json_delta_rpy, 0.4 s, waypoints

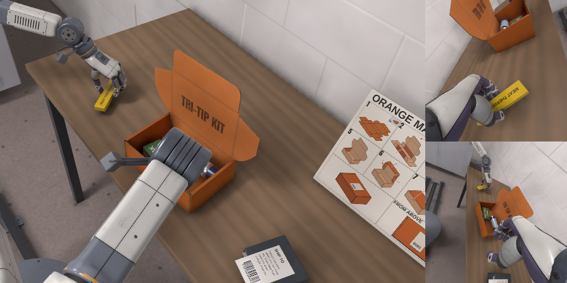R 379 -327 1130, 0 0 -100, 50 87 0, 37, tips 15 21 124, 21 73 125, 4 73 125, -13 74 122, -28 76 109. L 501 273 860, 0 0 -100, -65 76 0, 31, tips 16 -22 124, 21 -68 125, 4 -68 125, -12 -67 122, -27 -65 109. Base. Camera 124 -769 1798, 42 54 -73, 83 -56 7

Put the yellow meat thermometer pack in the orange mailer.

{"right": {"position": {"x": -0.4, "y": -0.2, "z": 0.1}, "thumb": {"thumb_x": 0.1, "thumb_y": -0.2, "thumb_z": 0.0}, "index": {"index_x": 0.0, "index_y": 0.1, "index_z": 0.0}, "middle": {"middle_x": 0.0, "middle_y": 0.1, "middle_z": 0.0}, "ring": {"ring_x": 0.0, "ring_y": 0.1, "ring_z": 0.0}, "little": {"little_x": 0.1, "little_y": 0.2, "little_z": 0.0}}, "left": {"position": {"x": -15.6, "y": -45.2, "z": 55.1}, "rotation": {"roll": 0.1, "pitch": 0.1, "yaw": 7.2}, "grip": 0.17, "thumb": {"thumb_x": -0.3, "thumb_y": -11.5, "thumb_z": -2.1}, "index": {"index_x": -0.1, "index_y": 6.2, "index_z": -1.3}, "middle": {"middle_x": 0.1, "middle_y": 2.6, "middle_z": -0.8}, "ring": {"ring_x": 0.0, "ring_y": 1.0, "ring_z": 0.0}, "little": {"little_x": 0.0, "little_y": 0.1, "little_z": 0.0}}, "base": {"forward": 0.0, "left": -0.2, "turn_left": 0.0}}
